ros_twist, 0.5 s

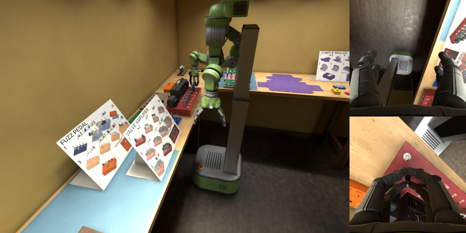R 280 -158 105, 0 0 -100, -63 78 0, 0, tips 19 -7 146, 18 6 146, -18 8 147, -18 -10 147. L 44 574 203, 0 0 -100, 99 12 0, 126, tips 18 74 147, 18 -74 147, -18 -74 147, -18 74 147. Base. Camera -44 1382 722, 28 -81 -51, -95 -30 -4

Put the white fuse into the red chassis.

right_twist: {linear: {x: -0.001, y: 0.000, z: 0.000}, angular: {x: 0.00, y: 0.00, z: 0.00}}
right_gripper: {position: 0.014}
right_thumb: {thumb_x: 0.000, thumb_y: -0.018, thumb_z: 0.001}
right_index: {index_x: 0.000, index_y: 0.023, index_z: 0.004}
right_middle: {middle_x: 0.000, middle_y: 0.027, middle_z: 0.004}
right_ring: {ring_x: 0.000, ring_y: -0.022, ring_z: 0.004}
left_twist: {linear: {x: 0.000, y: 0.000, z: 0.000}, angular: {x: 0.00, y: 0.00, z: 0.00}}
left_gripper: {position: 0.126}
left_thumb: {thumb_x: 0.000, thumb_y: 0.000, thumb_z: 0.000}
left_index: {index_x: 0.000, index_y: 0.000, index_z: 0.000}
left_middle: {middle_x: 0.000, middle_y: 0.000, middle_z: 0.000}
left_ring: {ring_x: 0.000, ring_y: 0.000, ring_z: 0.000}
cmd_vel: {linear: {x: 0.000, y: 0.000}, angular: {z: 0.000}}
